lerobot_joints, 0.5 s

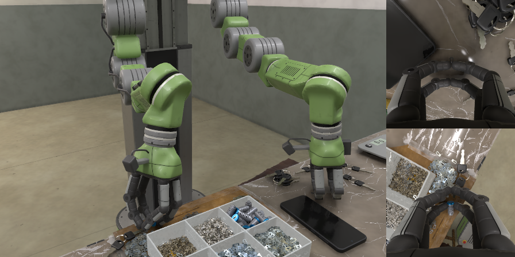R joints 14 1 75 34 126 121 -87, 578 -380 786, 14 -26 -96, -88 -47 0, 0, tips 18 -5 146, 18 8 146, -18 12 146, -18 -13 146. L joints -20 57 17 20 137 110 119, 688 10 761, 9 10 -99, -70 71 1, 0, tips 18 9 131, 18 -7 131, -18 -6 130, -18 6 130. Torso joints 546. Camera 1055 -592 1185, -77 51 -38, 55 84 0
{"right_j1.pos": 14.2, "right_j2.pos": 1.1, "right_j3.pos": 75.2, "right_j4.pos": 33.6, "right_j5.pos": 125.9, "right_j6.pos": 121.0, "right_j7.pos": -87.0, "right_grip.pos": 0, "right_thumb_x.pos": 18.4, "right_thumb_y.pos": -4.9, "right_thumb_z.pos": 146.2, "right_index_x.pos": 18.4, "right_index_y.pos": 7.7, "right_index_z.pos": 146.2, "right_middle_x.pos": -18.4, "right_middle_y.pos": 12.3, "right_middle_z.pos": 146.1, "right_ring_x.pos": -18.4, "right_ring_y.pos": -13.2, "right_ring_z.pos": 146.1, "left_j1.pos": -20.0, "left_j2.pos": 57.2, "left_j3.pos": 16.8, "left_j4.pos": 19.8, "left_j5.pos": 137.1, "left_j6.pos": 110.5, "left_j7.pos": 118.6, "left_grip.pos": 0, "left_thumb_x.pos": 18.4, "left_thumb_y.pos": 8.9, "left_thumb_z.pos": 130.8, "left_index_x.pos": 18.4, "left_index_y.pos": -7.0, "left_index_z.pos": 131.0, "left_middle_x.pos": -18.4, "left_middle_y.pos": -6.1, "left_middle_z.pos": 130.0, "left_ring_x.pos": -18.4, "left_ring_y.pos": 6.1, "left_ring_z.pos": 130.0, "t1.pos": 545.9}

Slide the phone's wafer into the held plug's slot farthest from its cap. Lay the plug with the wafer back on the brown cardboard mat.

{"right_j1.pos": 14.3, "right_j2.pos": 2.1, "right_j3.pos": 77.6, "right_j4.pos": 32.2, "right_j5.pos": 124.0, "right_j6.pos": 124.0, "right_j7.pos": -89.3, "right_grip.pos": 0, "right_thumb_x.pos": 18.4, "right_thumb_y.pos": -1.3, "right_thumb_z.pos": 144.6, "right_index_x.pos": 18.4, "right_index_y.pos": 3.2, "right_index_z.pos": 144.2, "right_middle_x.pos": -18.4, "right_middle_y.pos": 6.9, "right_middle_z.pos": 144.3, "right_ring_x.pos": -18.4, "right_ring_y.pos": -8.6, "right_ring_z.pos": 144.5, "left_j1.pos": -20.0, "left_j2.pos": 56.6, "left_j3.pos": 19.2, "left_j4.pos": 19.7, "left_j5.pos": 135.8, "left_j6.pos": 112.8, "left_j7.pos": 117.2, "left_grip.pos": 0, "left_thumb_x.pos": 18.4, "left_thumb_y.pos": 6.9, "left_thumb_z.pos": 129.8, "left_index_x.pos": 18.4, "left_index_y.pos": -3.1, "left_index_z.pos": 128.7, "left_middle_x.pos": -18.4, "left_middle_y.pos": -3.1, "left_middle_z.pos": 129.0, "left_ring_x.pos": -18.4, "left_ring_y.pos": 3.1, "left_ring_z.pos": 129.0, "t1.pos": 545.9}
